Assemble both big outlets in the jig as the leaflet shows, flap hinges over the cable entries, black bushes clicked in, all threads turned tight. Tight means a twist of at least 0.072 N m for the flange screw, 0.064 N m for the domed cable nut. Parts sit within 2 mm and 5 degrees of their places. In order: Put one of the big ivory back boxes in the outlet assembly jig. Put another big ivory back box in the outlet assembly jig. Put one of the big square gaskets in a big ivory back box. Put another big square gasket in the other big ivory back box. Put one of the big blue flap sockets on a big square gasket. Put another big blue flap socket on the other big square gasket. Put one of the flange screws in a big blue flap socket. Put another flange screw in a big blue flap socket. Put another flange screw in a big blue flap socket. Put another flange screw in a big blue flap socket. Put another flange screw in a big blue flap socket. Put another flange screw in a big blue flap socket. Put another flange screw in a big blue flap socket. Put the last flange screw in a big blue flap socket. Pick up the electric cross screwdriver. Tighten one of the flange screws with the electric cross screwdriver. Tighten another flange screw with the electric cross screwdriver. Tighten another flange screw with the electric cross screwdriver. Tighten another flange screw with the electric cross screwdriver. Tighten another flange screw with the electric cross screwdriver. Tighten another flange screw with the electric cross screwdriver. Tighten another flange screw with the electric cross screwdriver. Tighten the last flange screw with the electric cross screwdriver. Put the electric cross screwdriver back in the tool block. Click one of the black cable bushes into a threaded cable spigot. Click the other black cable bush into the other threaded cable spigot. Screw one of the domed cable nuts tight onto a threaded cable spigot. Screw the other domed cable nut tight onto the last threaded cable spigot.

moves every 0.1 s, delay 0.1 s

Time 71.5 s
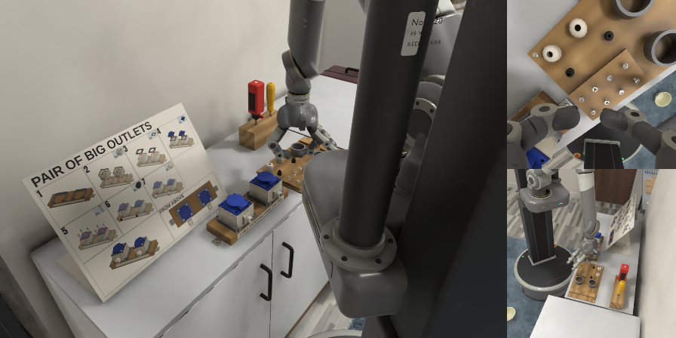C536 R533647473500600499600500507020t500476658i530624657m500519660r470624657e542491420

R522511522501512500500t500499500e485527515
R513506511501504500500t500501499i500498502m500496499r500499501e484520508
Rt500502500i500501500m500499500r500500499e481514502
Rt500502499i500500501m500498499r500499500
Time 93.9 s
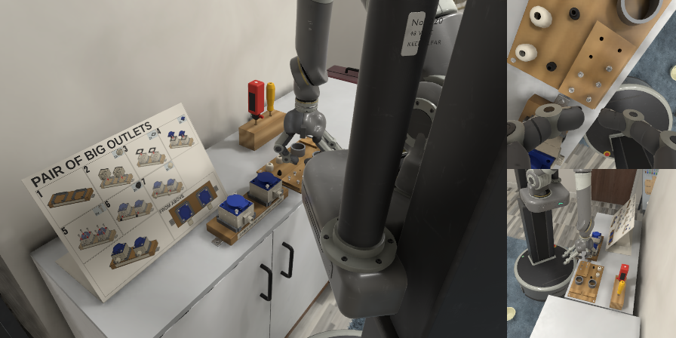C536 R538649466500600500598500482015t500480657i530624657m500518660r470624657e544490420

R512530510
R504521502
R502510498
R501503498
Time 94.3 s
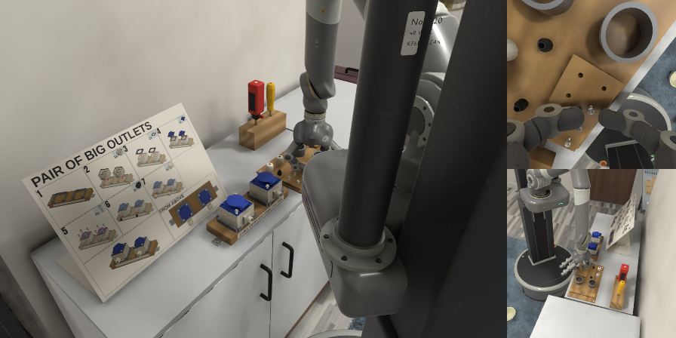C536 R544661473500600499598500482015t500480657i530624657m500518660r470624657e548501431

hold
hold
hold
R503500499500500501500t500504500m500496500
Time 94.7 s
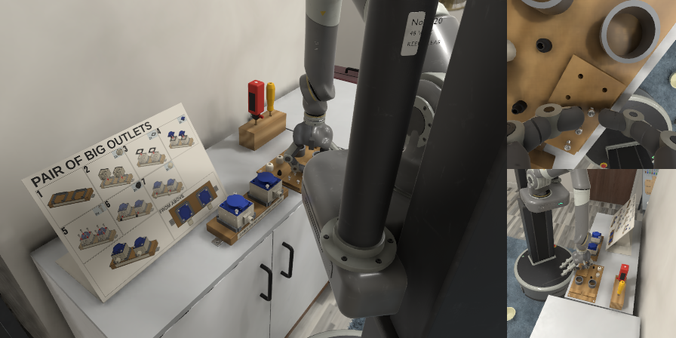C536 R543662473500600500598500482015t500480657i530624657m500518660r470624657e547501431

Rt500505500
R502501498m500495500
Rt500504500m500495500
Rt500503500m500495500
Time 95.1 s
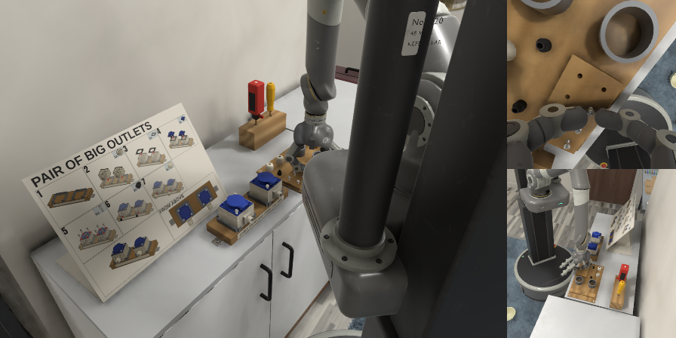C536 R544662473500600500598500482006t500484657i530624657m500513660r470624657e548501431

Rt500503500m500495500
Rt500499500m500499500
Rt500501499i500498502m500497498r500499501
R502500499t500502498i500493506m500496497r500494505
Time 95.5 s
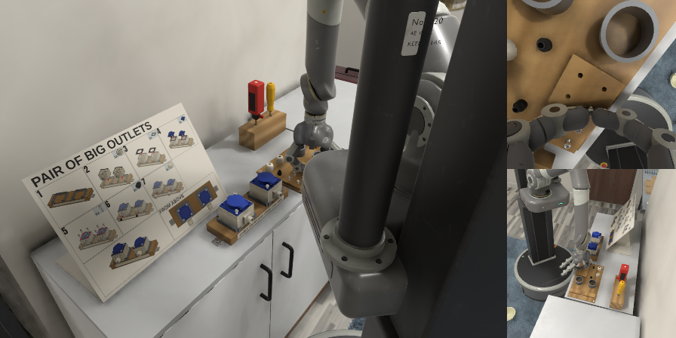C536 R544661473500600500598500482002t500485658i530624657m500510660r470624657e548500431

R502491499r500491507
R499481497t500503498i500492506m500496498r500492507
R489469491i500492506r500492506
R477463485i500492506r500492506
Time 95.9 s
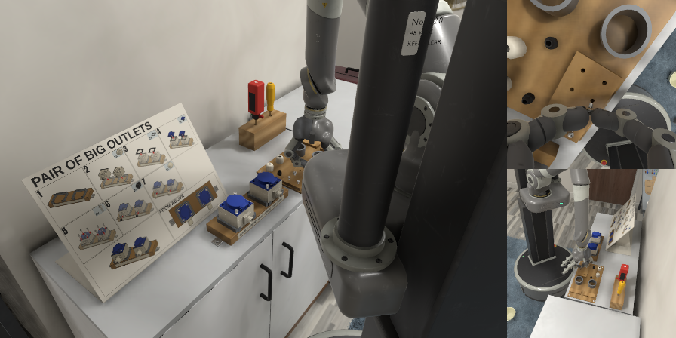C536 R543655472500600500598500482002t500485658i530616664m500510660r470616664e548497428

R464466478i500492505
R455473473i500494504r500495503
R450481470i500495503
R451488470i500495503r500498501
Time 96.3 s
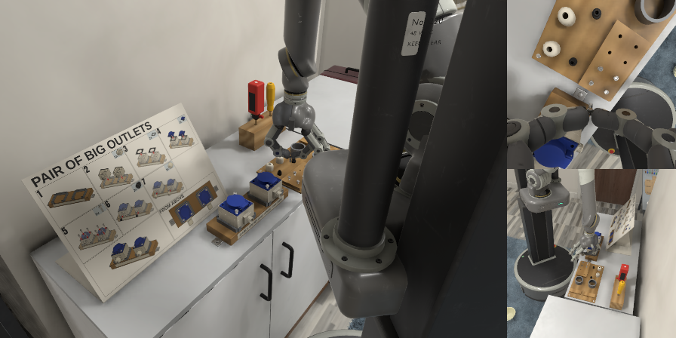C536 R525641462499600500598501482002t500485658i530607670m500510660r470608670e539486412

R461498476r500497502
R474505483
R488506491
R497503497i500498501
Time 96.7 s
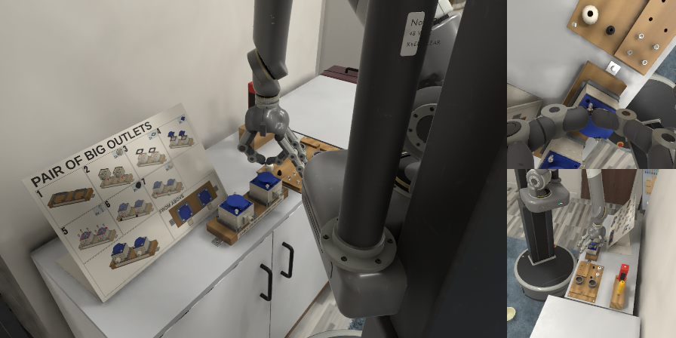C536 R509640453500600500598500482002t500485658i530603673m500510660r470605672e529484401

hold
hold
hold
hold
R502505500
